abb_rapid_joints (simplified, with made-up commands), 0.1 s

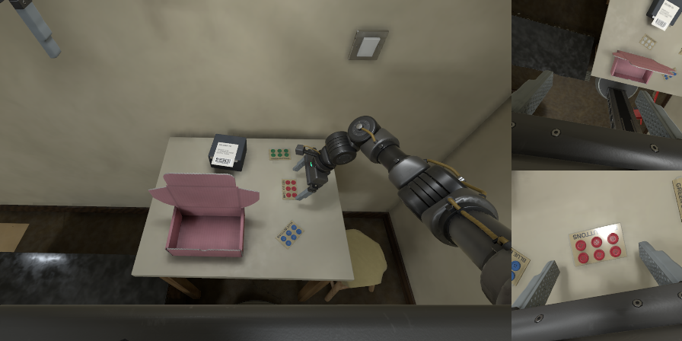R joints 46 17 -46 49 -71 -20 7, 567 -146 50, 0 45 -89, 100 -1 0, 106. L joints 146 36 -137 94 -81 41 133, 504 384 566, 0 0 -100, 0 -100 0, 110. Torso joints 905. Base. Head 0 56. Camera 121 0 788, 56 0 -83, 0 -100 0
T_ROB_R: MoveAbsJ [46.2,17.3,-46.5,49.3,-71.3,-20.5,7.5], v10, fine, tool0;
T_ROB_R: g_MoveTo 106.0;
T_ROB_L: MoveAbsJ [145.7,36.1,-136.8,93.7,-80.8,41.4,132.6], v10, fine, tool0;
T_ROB_L: g_MoveTo 110.0;
Set_torso [904.7];
Set_base [0.0,0.0,0.0];
Set_head [0.0,56.2];

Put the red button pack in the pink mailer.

T_ROB_R: MoveAbsJ [46.3,14.5,-48.3,43.2,-67.2,-19.5,3.7], v300, fine, tool0;
Set_base [0.1,0.0,0.0];
Set_head [0.0,56.1];
